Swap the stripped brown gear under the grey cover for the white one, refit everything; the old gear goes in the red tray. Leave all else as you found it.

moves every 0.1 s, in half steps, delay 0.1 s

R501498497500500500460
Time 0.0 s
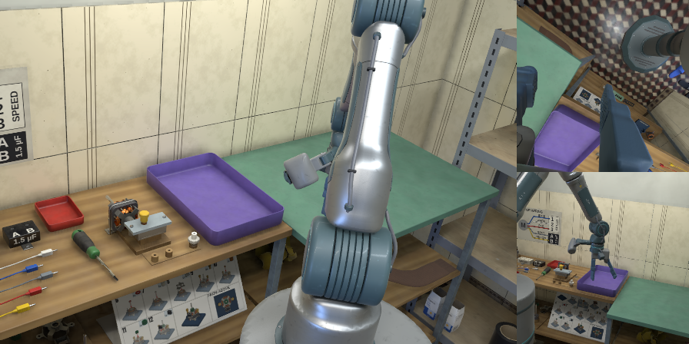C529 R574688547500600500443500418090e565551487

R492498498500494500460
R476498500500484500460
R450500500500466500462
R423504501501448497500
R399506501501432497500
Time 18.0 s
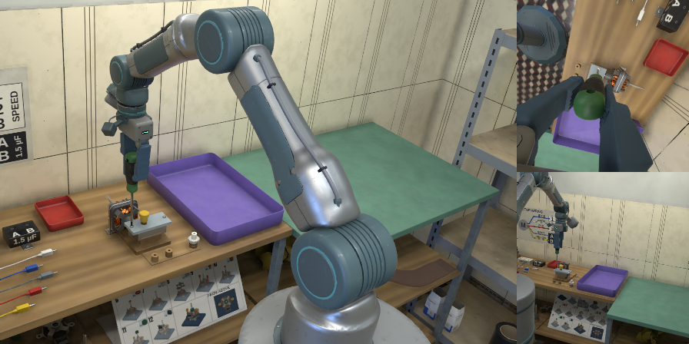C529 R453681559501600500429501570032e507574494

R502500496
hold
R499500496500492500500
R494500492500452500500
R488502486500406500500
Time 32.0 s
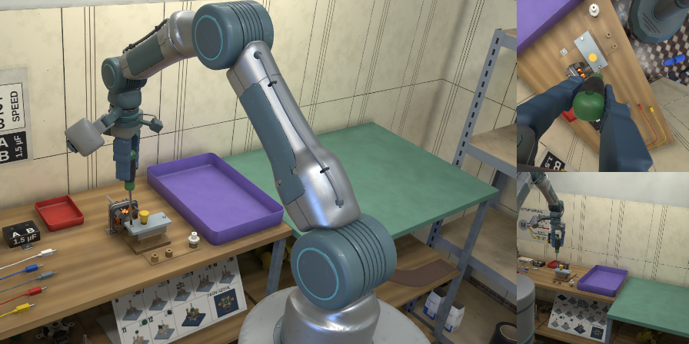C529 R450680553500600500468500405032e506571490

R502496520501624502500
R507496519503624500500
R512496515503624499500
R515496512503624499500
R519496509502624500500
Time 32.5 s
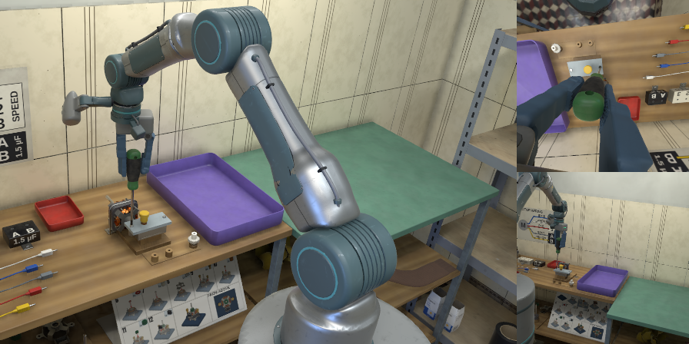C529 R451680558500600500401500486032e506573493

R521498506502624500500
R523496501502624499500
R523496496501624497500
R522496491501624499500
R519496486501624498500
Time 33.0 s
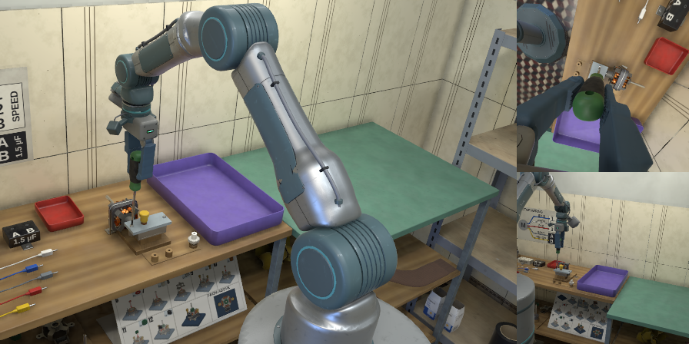C529 R456680560500600500444500583032e509572494

R516496481501624498500
R511498479500616498500
R505502486500576500500
R502506493500522500500
R498504505497456499500
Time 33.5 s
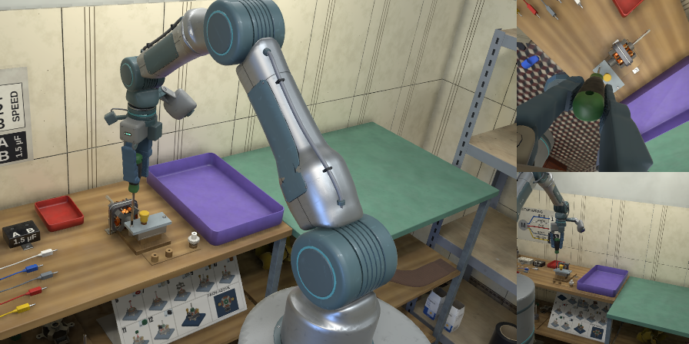C529 R459680557500600500538500592032e511569492

R494502511497404499500
R489502513498380501500
R485502509500374502500
R481502505502374502500
R478502500501374503500
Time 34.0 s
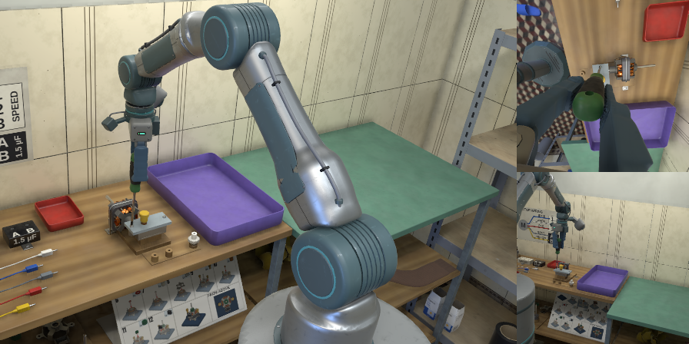C529 R457681560500600499465501594032e509572494

R479502495499374502500
R478502491499372501500
R480502486499372503500
R484502482499374502500
R488502479498374502500
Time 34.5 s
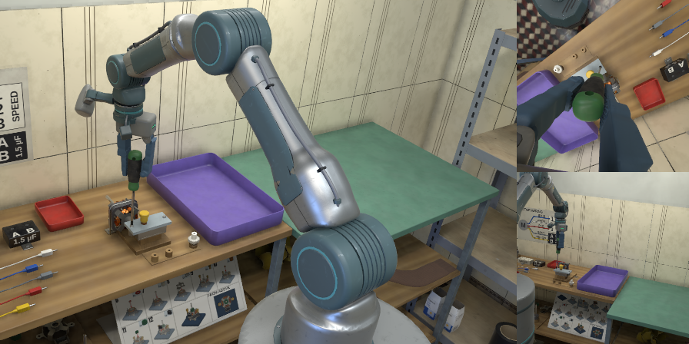C529 R451681559501600500400501509032e506574494

R491502476498374502500
R497502475497374501500
R503502473497374501500
R508502473497372500500
R512502477497372499500
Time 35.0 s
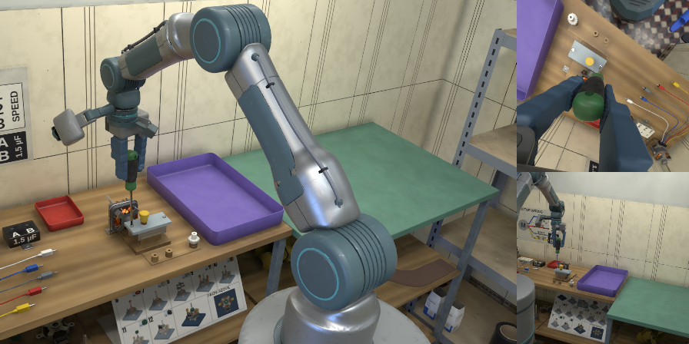C529 R449681554500600501447501415032e506572491

R517502480495374497500
R521502484496374498500
R524502487498374498500
R526502492499374497500
R524502499499374497500
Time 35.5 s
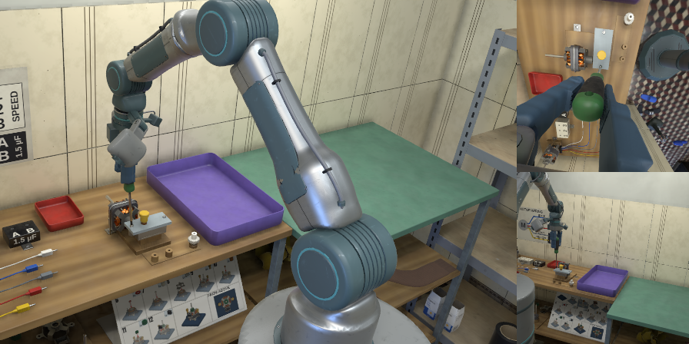C529 R453681550499600500553501415032e508568489

R523502506499382499500
R515502505501424497500
R507502502501468497500
hold
hold
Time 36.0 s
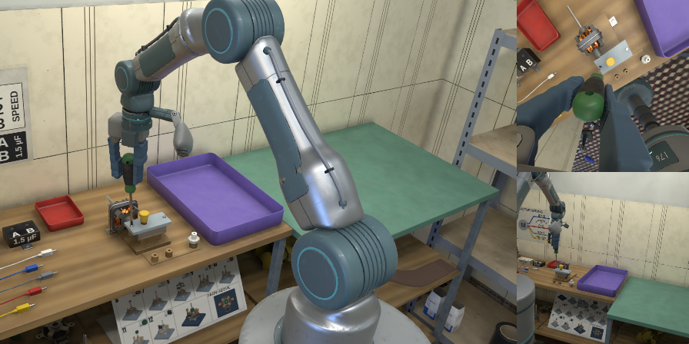C529 R457680551500600499597500478032e510567489

R501492496
R499486494502508500500
R490488492502548500500
R483498492500594500500
R479504495500620500500
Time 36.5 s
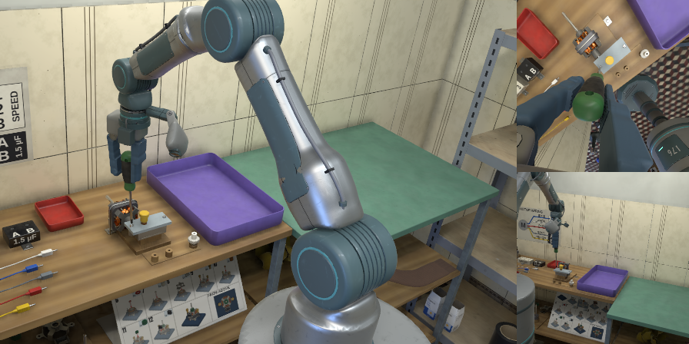C529 R456679550500600500590500457032e510566488

R478500499500624500500
R480496506501624501500
R484496511502624501500
R486498514502624501500
R490498517502624502500
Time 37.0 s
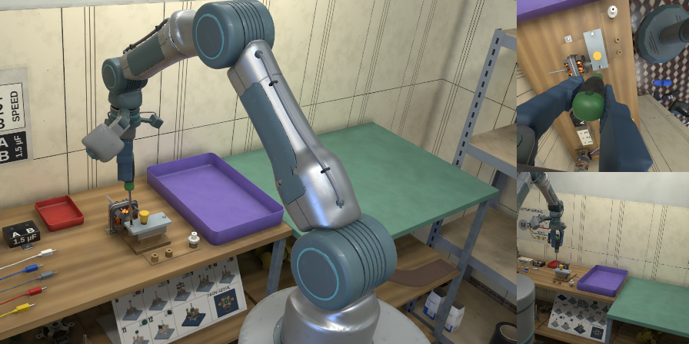C529 R451680552501600500501500400032e507570490

R496496519502624502500
R501496521503624501500
R505496520503624501500
R509496519503624500500
R514498514502624501500
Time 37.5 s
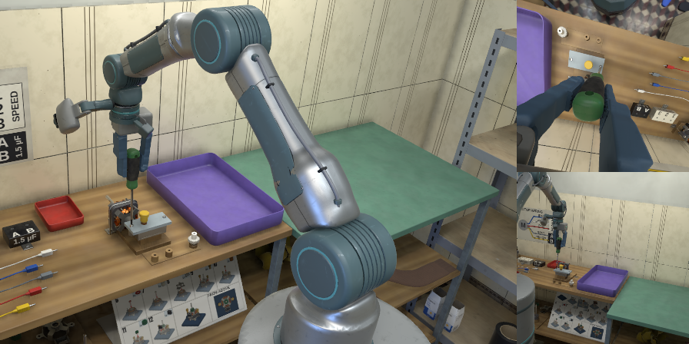C529 R450680557500600500411500454032e506573493

R516498513502624501500
R519496509500626500500
R522496504502624498500
R524496497501624497500
R523496491502624499500
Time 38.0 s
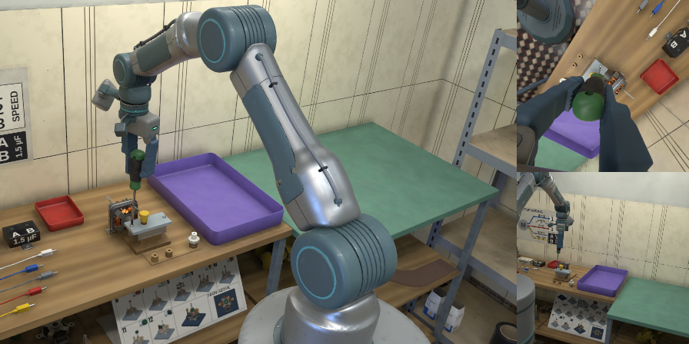C529 R455680560500600500420500560032e508573494

R520496490501624499500
R519496486501624498500
R514498480501624498500
R510498477500616498500
R505500484500576498500
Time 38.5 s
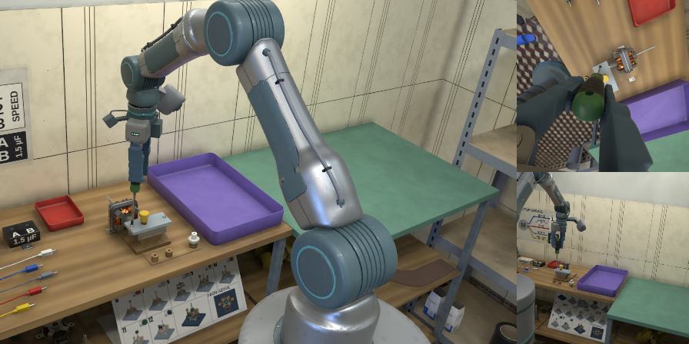C529 R459680557500600500518500598032e511569493

R502504493498522499500
R498504505498456501500
R495504513498404501500
R489502513498380501500
R485502511500374500500
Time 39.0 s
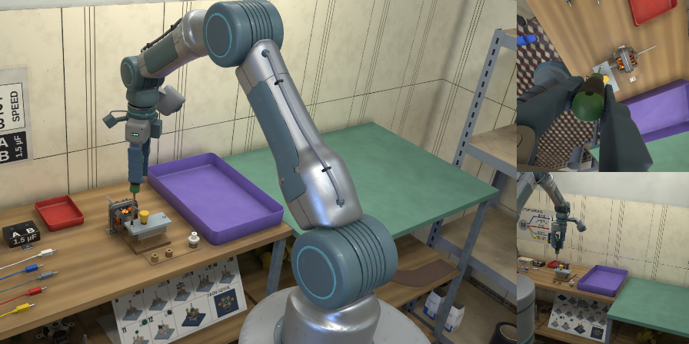C529 R459681559500600499497501600032e510570493

R481502507500374502500
R480502503499374502500
R480502498499374502500
R479502492500374503500
R480502486499374503500
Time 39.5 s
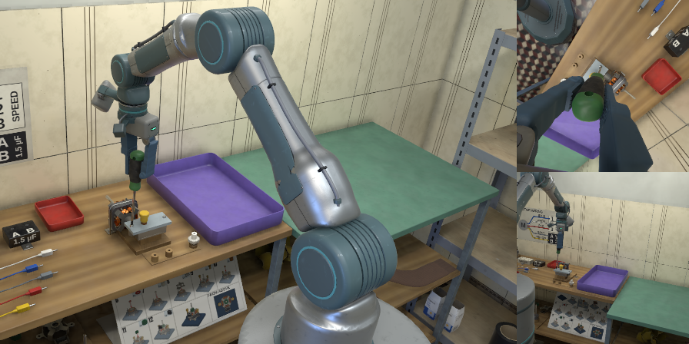C529 R453681560501600500409501542032e507574495

R482502483499372503500
R486502479498372502500
R489502478498374502500
R495502474497374501500
R501502474497374501500
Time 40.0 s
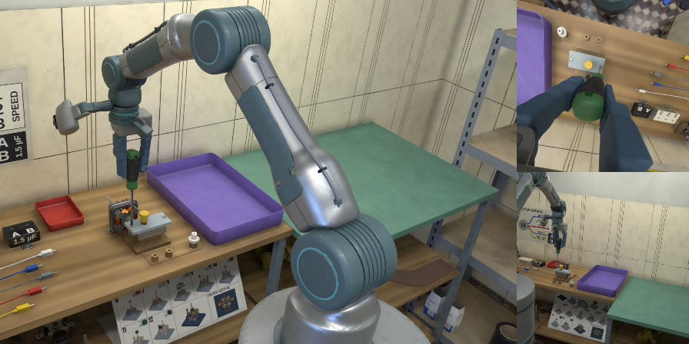C529 R449680556500600501422501437032e506573493

R506502475497374500500
R511502475497374499500
R516502478497374499500
R518502482498374498500
R522502487498374498500
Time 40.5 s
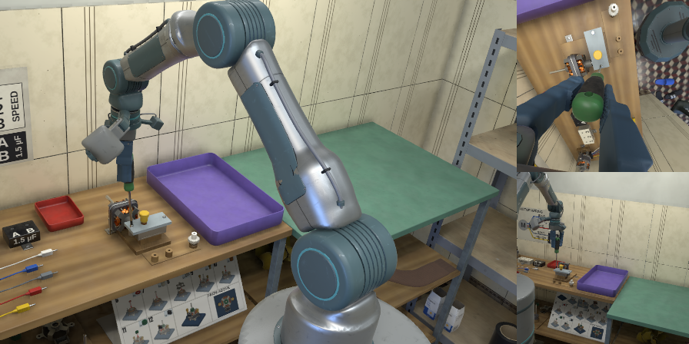C529 R451680551499600501523501403032e507569489

R524502492499374497500
R525502497499374497500
R523502503500382497500
R517502504501422497500
hold
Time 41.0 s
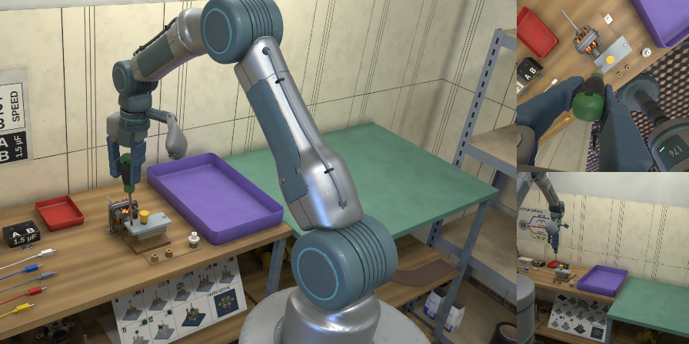C529 R456680550500600499596500472032e510567489

hold
hold
R501494496
R499486496500506500500
R490488494500548500500
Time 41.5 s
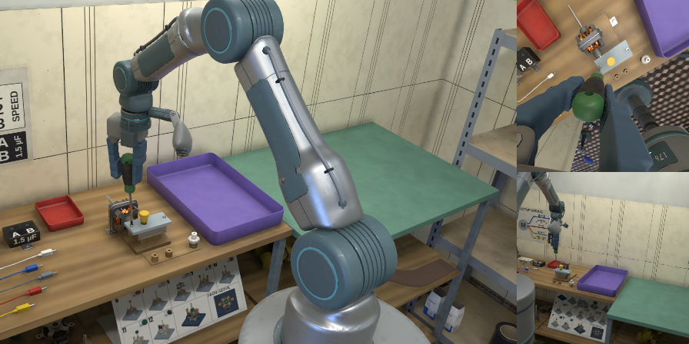C529 R457680550500600500597500478032e510567489

R482498492502594500500
R477504496502620499500
R478500502501624502500
R480496508500624503500
R484496514501624503500
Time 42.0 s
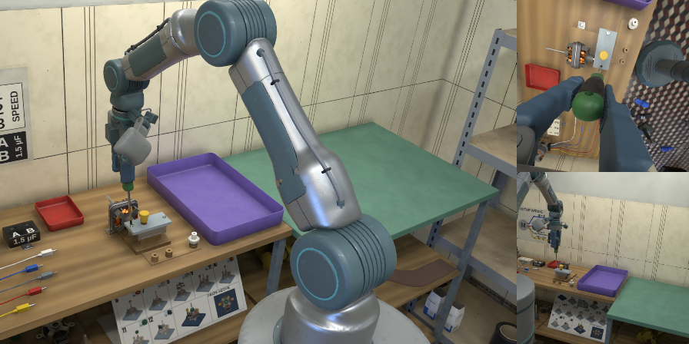C529 R452680550501600500544500410032e507568489

R488498517502624501500
R492496519502624500500
R496496520502624500500
R502496520503626501500
R507496519503626501500
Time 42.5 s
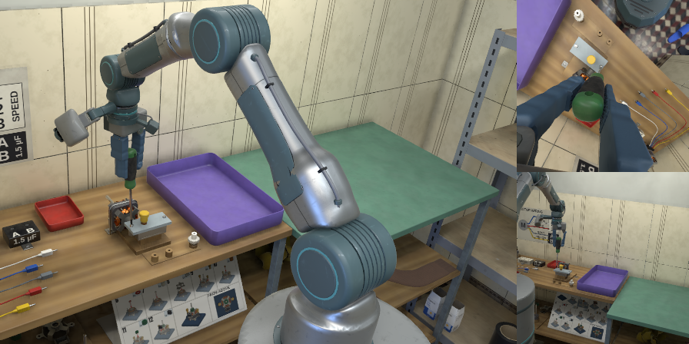C529 R449680556501600500439500421032e505572492

R511498517501624501500
R514498514502624501500
R519498512503624499500
R523496507502624498500
R524496502502624500500
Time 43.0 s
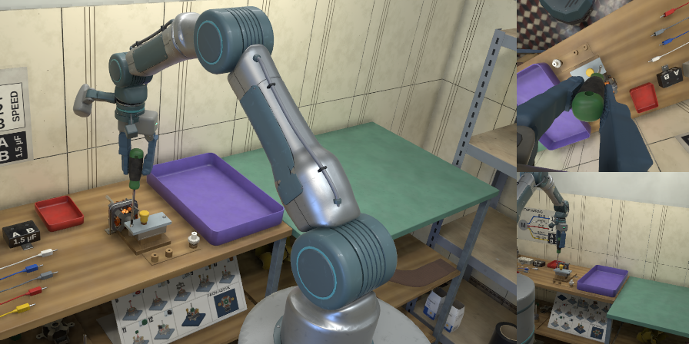C529 R453680560500600500402500520032e507574494

R524496497502624499500
R523496491501624497500
R520496486500624497500
R520496482501624498500
R513496477501624498500
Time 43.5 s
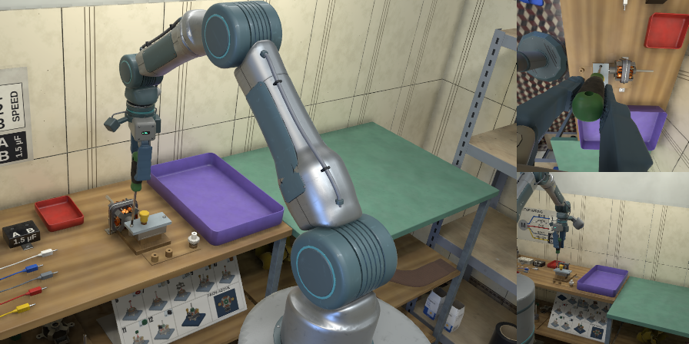C529 R458680559500600500475500597032e510571494

R508496477500616498500
R503502484500574498500
R502506493499522498500
R500504504498456501500
R497504514498406501500
